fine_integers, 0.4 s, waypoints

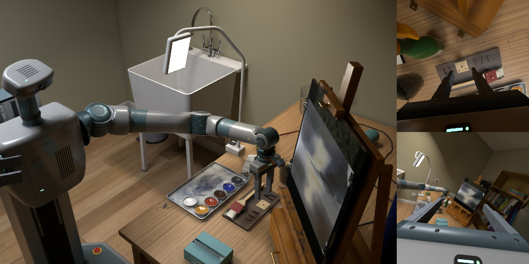R 459 -235 597, 42 91 -7, 87 -38 33, 128. L 652 576 79, 4 -2 -100, -17 -99 1, 55. Base. Camera 1231 -493 1147, -55 63 -54, 76 65 -1
45932,-23483,59701,-14627,-13296,-16972,12800,65194,57631,7908,31163,-2594,675,5509,0,0,0

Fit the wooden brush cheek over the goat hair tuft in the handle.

45917,-23495,59704,-14613,-13300,-16983,12800,65626,57818,2276,31368,-493,802,5508,-11,-9,-3
